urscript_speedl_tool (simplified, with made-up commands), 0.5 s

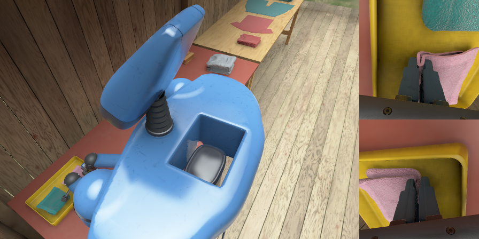R -586 1223 711, -39 91 14, 77 41 -49, 8. L -634 1223 630, -31 91 29, -79 -41 46, 9. Base. Camera 2055, -2 73 69, 100 3 0

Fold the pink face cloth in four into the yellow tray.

right: speedl(in_tool([-0.006, 0.007, -0.031, -0.08, 0.01, 0.00]), a=5)
right: rq_move(170)
left: speedl(in_tool([0.002, -0.007, -0.031, 0.08, 0.02, 0.00]), a=5)
left: rq_move(166)
set_base([0.000, 0.000, 0.000])
